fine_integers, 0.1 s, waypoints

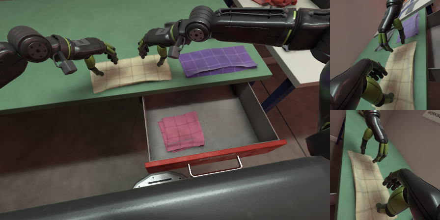R 538 -38 884, 16 19 -97, 58 78 24, 48, tips 15 15 125, 21 78 125, 4 78 126, -12 79 121, -28 81 110. L 529 120 881, 15 -17 -98, -60 77 -22, 48, tips 15 -15 125, 21 -78 125, 4 -78 126, -13 -78 122, -27 -81 109. Base. Head -10 60. Camera 88 -11 1292, 49 -8 -87, -17 -99 0
53845,-3750,88409,9487,28802,3506,4841,1506,1484,12468,2109,7817,12518,378,7832,12560,-1226,7888,12130,-2780,8079,10951,52943,12023,88113,-9850,28761,-3157,4785,1532,-1521,12465,2098,-7795,12515,372,-7817,12555,-1294,-7828,12168,-2736,-8078,10912,0,0,0,-1678,10466

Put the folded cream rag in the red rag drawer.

54678,-3528,88730,8606,29230,3174,4925,1521,1439,12469,2107,7836,12520,381,7838,12556,-1221,7846,12135,-2786,8095,10949,52354,11874,88287,-8963,29095,-2789,4849,1542,-1513,12462,2094,-7845,12591,375,-7823,12551,-1292,-7847,12171,-2731,-8040,10907,16,3,-1,-1676,10464
